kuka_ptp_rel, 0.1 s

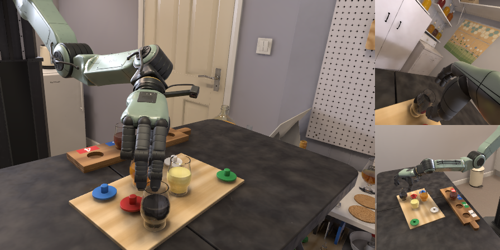R joints 3 48 54 -45 -65 55, 882 -176 1044, 21 -28 -94, 57 -74 35, 72, tips 20 10 149, 31 101 150, 9 101 150, -13 49 80. Torso joints 713. Camera 1181 -499 1293, -54 77 -32, 80 59 7

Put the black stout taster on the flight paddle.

PTP_REL {A1 -0.05, A2 0.50, A3 -3.41, A4 -1.21, A5 1.95, A6 2.50}
GRIP(63.0)
SET_thumb({thumb_x 0.0, thumb_y 1.7, thumb_z 0.0})
SET_index({index_x 0.0, index_y -1.9, index_z 0.0})
SET_middle({middle_x 0.0, middle_y -1.7, middle_z 0.0})
